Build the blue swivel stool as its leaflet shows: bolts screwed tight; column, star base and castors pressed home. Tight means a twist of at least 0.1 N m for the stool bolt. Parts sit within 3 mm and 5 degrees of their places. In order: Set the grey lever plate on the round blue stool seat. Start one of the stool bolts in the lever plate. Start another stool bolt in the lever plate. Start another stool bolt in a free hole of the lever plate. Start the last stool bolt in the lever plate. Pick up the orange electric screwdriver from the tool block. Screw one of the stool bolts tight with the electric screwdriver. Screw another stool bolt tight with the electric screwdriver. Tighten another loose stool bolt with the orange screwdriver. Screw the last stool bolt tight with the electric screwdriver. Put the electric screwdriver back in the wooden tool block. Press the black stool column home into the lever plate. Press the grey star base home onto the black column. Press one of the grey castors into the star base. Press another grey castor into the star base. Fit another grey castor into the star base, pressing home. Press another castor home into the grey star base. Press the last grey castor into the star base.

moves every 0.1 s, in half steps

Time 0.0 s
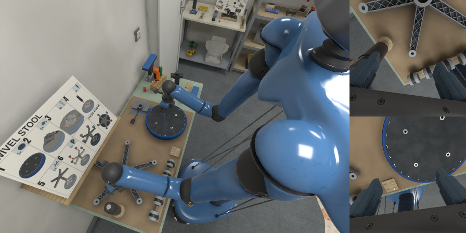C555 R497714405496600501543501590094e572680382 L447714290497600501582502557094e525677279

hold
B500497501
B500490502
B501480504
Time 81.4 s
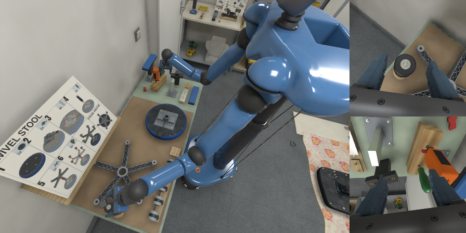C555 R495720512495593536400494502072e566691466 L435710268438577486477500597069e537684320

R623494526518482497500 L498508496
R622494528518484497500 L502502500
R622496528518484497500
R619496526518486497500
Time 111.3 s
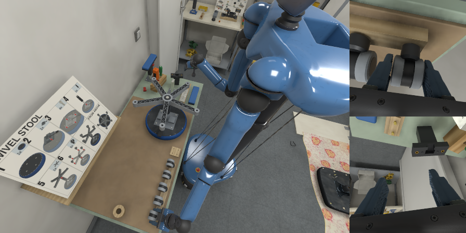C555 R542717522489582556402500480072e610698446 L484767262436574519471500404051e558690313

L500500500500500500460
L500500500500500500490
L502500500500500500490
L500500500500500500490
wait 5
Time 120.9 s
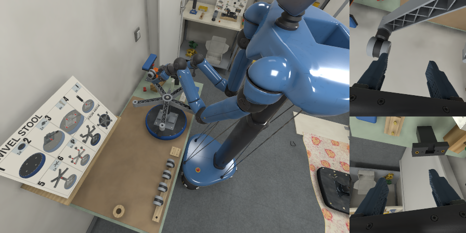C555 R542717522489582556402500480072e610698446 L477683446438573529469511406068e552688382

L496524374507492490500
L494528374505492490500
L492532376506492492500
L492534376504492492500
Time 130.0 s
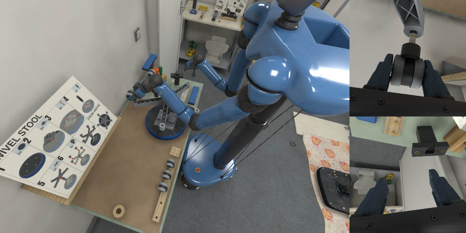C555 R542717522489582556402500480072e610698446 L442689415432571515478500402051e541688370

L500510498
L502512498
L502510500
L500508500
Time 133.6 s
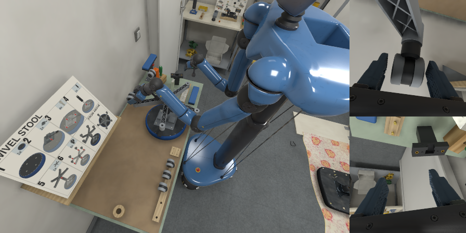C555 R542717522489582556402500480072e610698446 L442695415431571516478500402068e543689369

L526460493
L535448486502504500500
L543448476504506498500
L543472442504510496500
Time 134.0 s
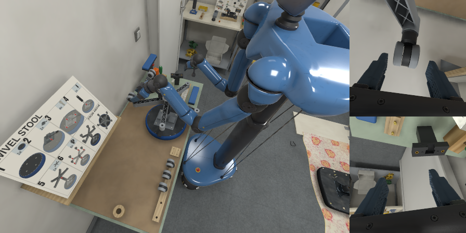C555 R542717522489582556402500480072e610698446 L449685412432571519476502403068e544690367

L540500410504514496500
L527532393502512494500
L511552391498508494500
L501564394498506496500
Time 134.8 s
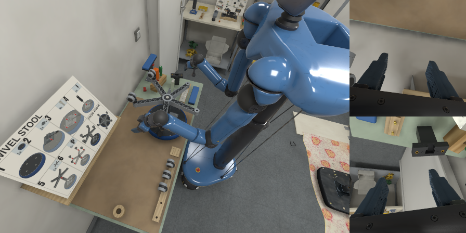C555 R542717522489582556402500480072e610698446 L454705368439575525465503406068e561697349

L493574402
L493576404496498500500
L493576404
L493576402498496502500
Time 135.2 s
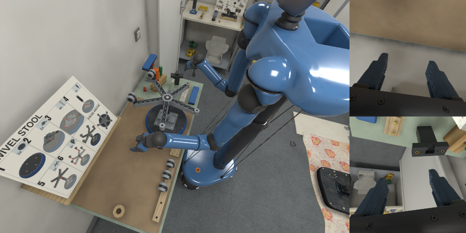C555 R542717522489582556402500480072e610698446 L453722347439576524466502406068e565698346

L491576402
L491576404498496500500
L493576404498494502500
L493574406
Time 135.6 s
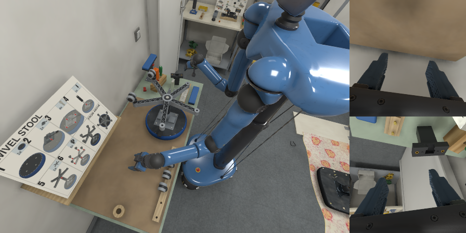C555 R542717522489582556402500480072e610698446 L451739325437575521469501405068e562697342

L494570412498496502500
L494554430
L498536452498496500500
L499516476
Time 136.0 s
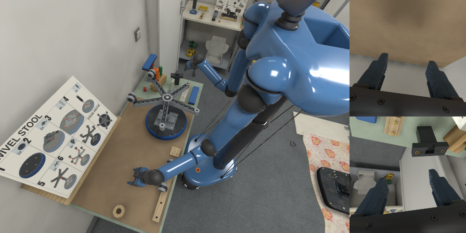C555 R542717522489582556402500480072e610698446 L450751310436574520471500404068e557695336

hold
hold
hold
hold
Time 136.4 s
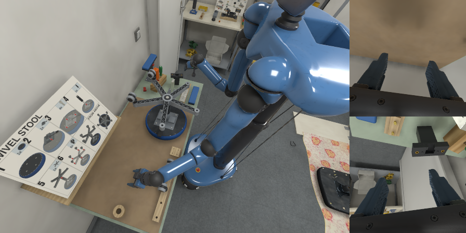C555 R542717522489582556402500480072e610698446 L450752309436574519472500404068e557695336

B497500500
B486500500
B472500500
B458500500
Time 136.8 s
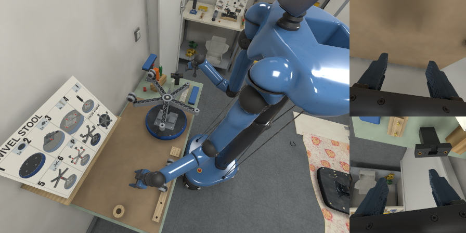C555 R546718521489582556402501480072e615698445 L454753308436575519472500404068e562695335

B448500500
B442500500
B440500500
B443500500
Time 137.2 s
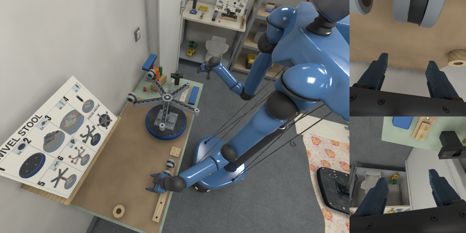C555 R572717516488582556402500480072e640698440 L480752302436574519472500404068e586695330

B450500500
B460500500
B472500500
B486500500
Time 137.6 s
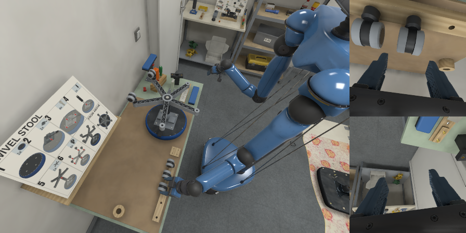C555 R591717512488582556402500480072e658698436 L498751298436574519472500404068e604695326

hold
hold
hold
hold
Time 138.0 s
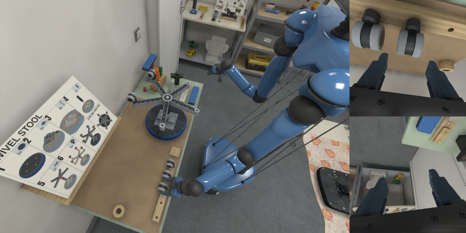C555 R590718512489582556402500480072e658698436 L498752298436575519472500404068e605695325

hold
L506498500 B500500500
L500520500
L494542502500502500500
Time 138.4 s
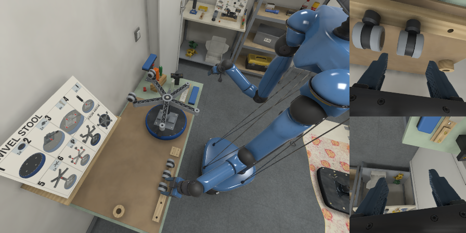C555 R591717512488582556402500480072e658698436 L498754298436574519472500404068e604695325

L490552503
L492550502
L496542502
L496530502
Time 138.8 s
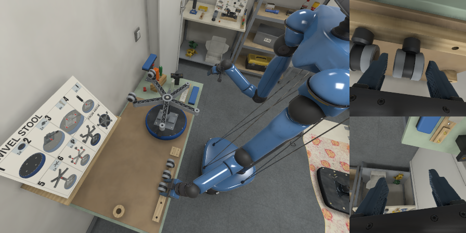C555 R590717512489582556402500480072e658698436 L496765299436574519471500404068e601694323

L498516500
hold
L498500500
L500500500500500500460
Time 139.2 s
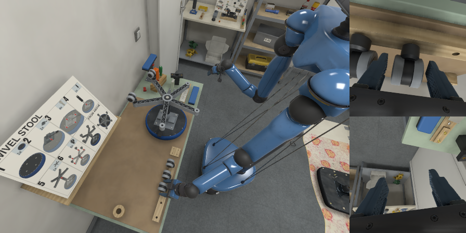C555 R590717512489582556402500480072e658698436 L496767299436574519471500404068e599693323

L500498500500500500460
L500498500500500500460
hold
L500500500500500500460
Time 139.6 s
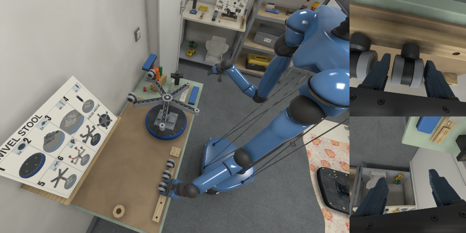C555 R590717512489582556402500480072e658698436 L496767299436574519471500404052e599693323

L500500500500500500460
L500500500500500500490
L500500500500500500490
L500500500500500500490
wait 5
L500478500
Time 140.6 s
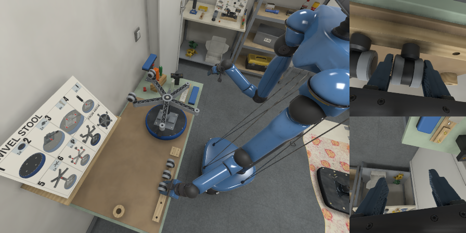C555 R590717512489582556402500480072e658698436 L496766299436574519471500404050e599693323

L500454502
L501430510496502502500
L503416522494504504500
L508406546492506504500
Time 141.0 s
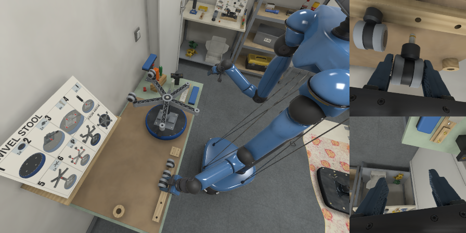C555 R590717512489582556402500480072e658698436 L496750302435574518469496405050e605695326

L511406568492506504500
L516412585492506502500
L519420595494506502500
L519426599498506502500
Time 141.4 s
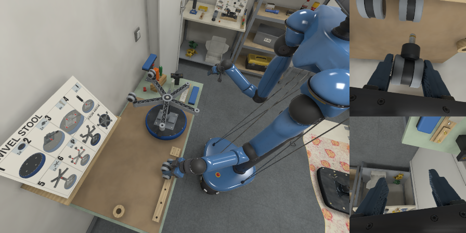C555 R590717512489582556402500480072e658698436 L500732321435574516466490407050e614698333

L521430601498506502500
L521434603498506500500
L521438605500508500500
L521438605500508500500
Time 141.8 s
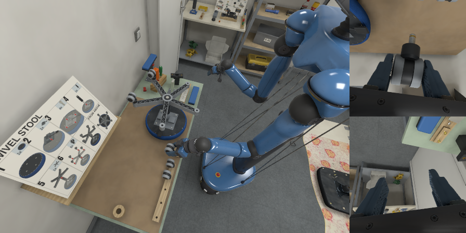C555 R590717512489582556402500480072e658698436 L504719341435574518462489408050e619698336

L523440607500506500500
L524440609500506502500
L522440609500506502500
L521442607500506500500
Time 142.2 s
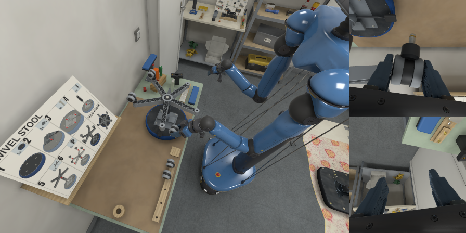C555 R590717512489582556402500480072e658698436 L510704368435573520458488410050e618698339

L522442609502506500500
L524444609
L524446611502504502500
L524448611502504502500
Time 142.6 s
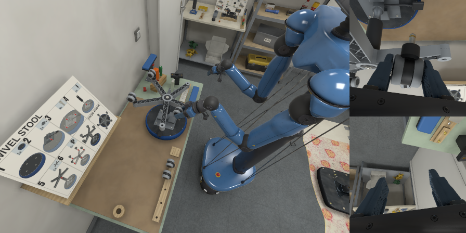C555 R590717512489582556402500480072e658698436 L515692392435573523456488411050e610697345

L524450613504504502500
L524454613
L524458615504502500500
L526466617
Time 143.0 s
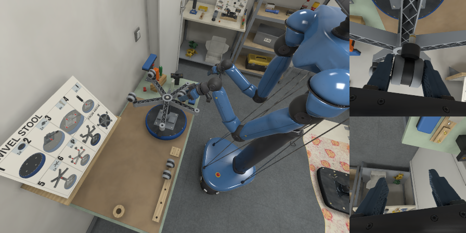C555 R590717512489582556402500480072e658698436 L520683417435572525455490411050e603693358

L526474617506500498500
L526480619508500498500
L528486621506500498500
L528496621506500498500
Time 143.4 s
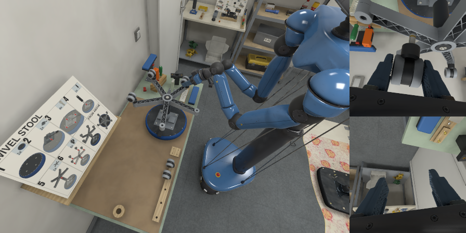C555 R590717512489582556402500480072e658698436 L526679443436572527455495411050e599687373

L528506617508498498500
L523522597508498498500
L518534573506498498500
L510534542504500498500
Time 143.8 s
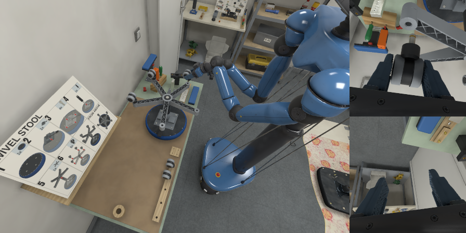C555 R590718512489582556402500480072e658698436 L531685463437572529457499410050e600681384

L503528516
L500518500502500500500
hold
hold
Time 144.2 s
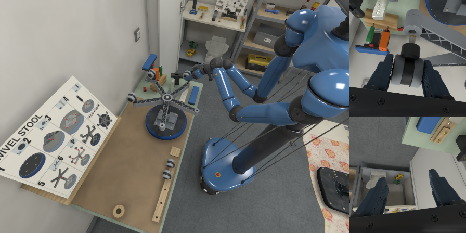C555 R590717512489582556402500480072e658698436 L531688464437572530457500410050e601682383

hold
L498502502
L498506502502500502500
L498510500
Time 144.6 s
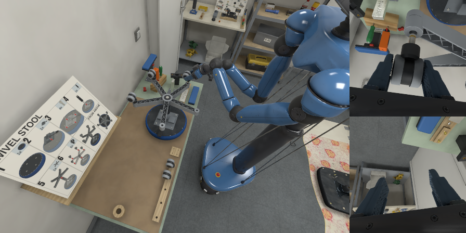C555 R590717512489582556402500480072e658698436 L530689464437571531457501410050e601682383

L500512500
L500512500
L502512500
hold
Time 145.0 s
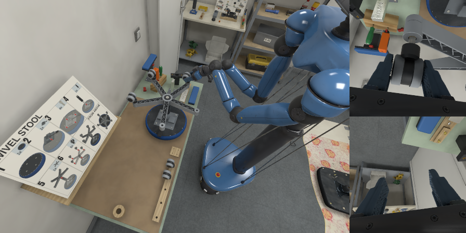C555 R590717512489582556402500480072e658698436 L530691464437571531457501410050e602683382

hold
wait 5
L502508498
L502518498
L500524500
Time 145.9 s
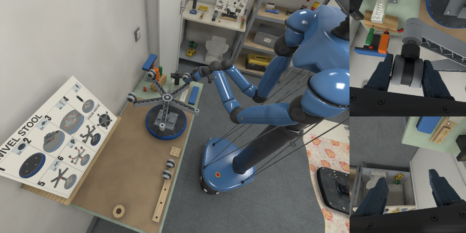C555 R590717512489582556402500480072e658698436 L530693464437571531457501410050e602683381

L500524500500500498500
L500526500
L500536500498500496500
L500544500496500494500
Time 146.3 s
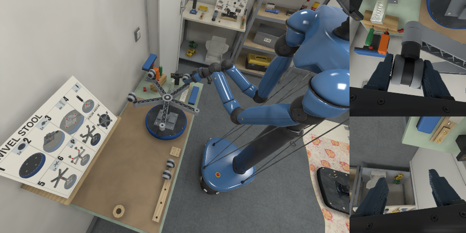C555 R591717511488582556402500480072e658698436 L530695464436570531457501410050e602683381

L500550500496500492500
L500552498
L500550498
L502538498496500494500
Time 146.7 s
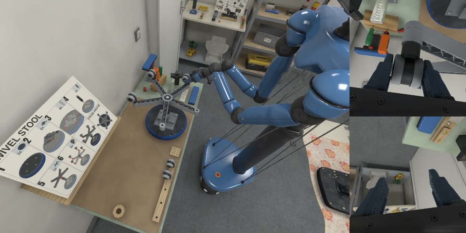C555 R591717511488582556402500480072e658698436 L530695465436570531457501410050e602683381

L502524498498500496500
L502512498
L504502498498500498500
L504494498
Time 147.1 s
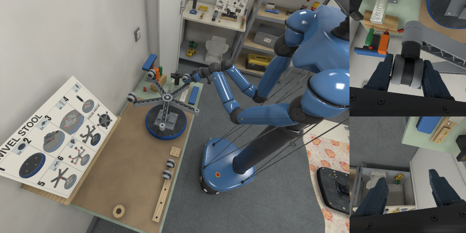C555 R590718512489582556402500480072e658698436 L530695465436570531457501410050e602684381

L504490498
hold
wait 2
L502492498500500502500
L502496500500500502518
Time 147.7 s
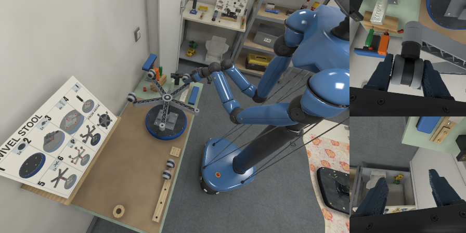C555 R590717512489582556402500480072e658698436 L530695464437571531457501410050e602684381

hold
hold
hold
hold
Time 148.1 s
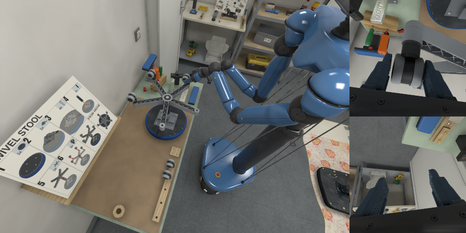C555 R590717512489582556402500480072e658698436 L530694465436571531457501410062e602683381

L502504498
L502500496
L512480491
L523458487
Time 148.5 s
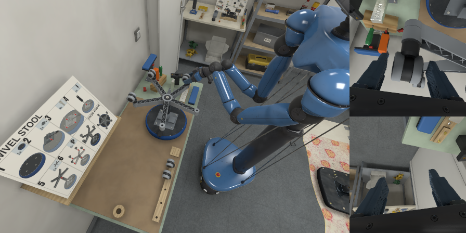C555 R590717512489582556402500480072e658698436 L531692464436570531457501410068e603684381

L531446474502500498500
L530446458506498498500
L514462425510494496500
L497482392512492495500
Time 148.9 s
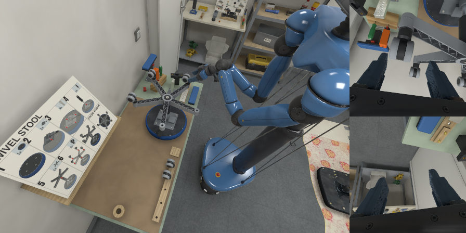C555 R591717512489582556402500480072e658698436 L537682454437570533459506409068e604686377

L482502377512492495500
L474516373510492496500
L470526375508492496500
L470530379506494496500
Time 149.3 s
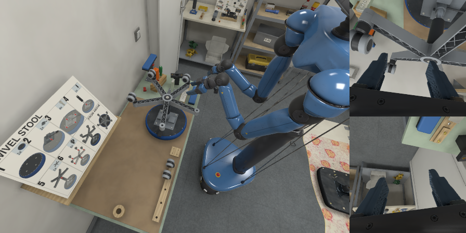C555 R590717512489582556402500480072e658698436 L533683431437570535463514408068e608694359

L470534381504494498500
L470538383502492498500
L468544383502492498500
L468548385500494498500
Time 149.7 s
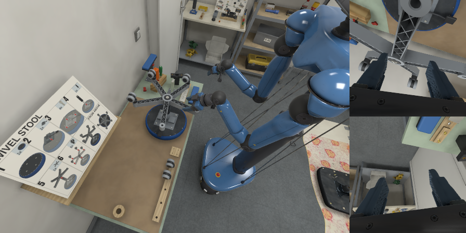C555 R590717512488582556402500480072e658698436 L525693401437570534468518407068e616698344

L470554387498496498500
L470558389496496498500
L473562393494496498500
L473566395494498500500
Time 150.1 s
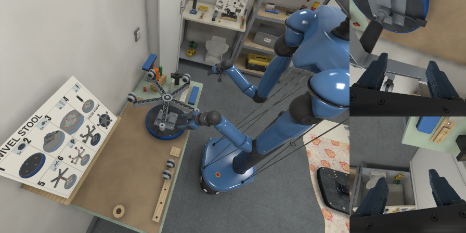C555 R590717512489582556402500480072e658698436 L519705377438572531471516406068e624699337

L473568395494498500500
L475570395492498500500
L475570395492498500500
L475572397492498500500
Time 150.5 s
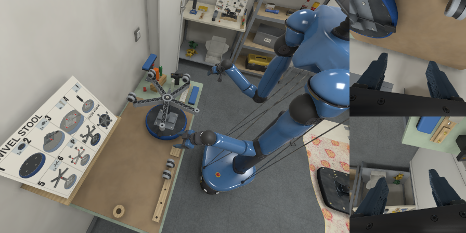C555 R590717512489582556402500480072e658698436 L513721354437573528472512405068e627699337

L475574399492498500500
L475576401492498500500
L475578403490498503500
L475582405490500503500
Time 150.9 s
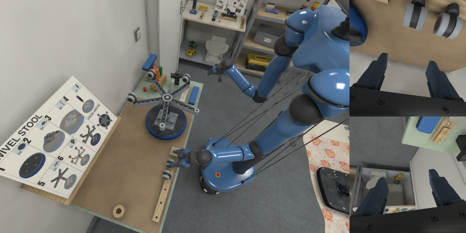C555 R590717512489582556402500480072e658698436 L508737332436574523473506404068e623698336

L478584417490500501500
L483582433492500500500
L490566458494500500500
L495546482496500500500
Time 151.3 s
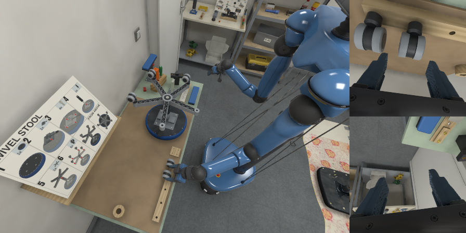C555 R590717512489582556402500480072e658698436 L504755317436574520472501404068e616698333

L500524496
hold
hold
hold
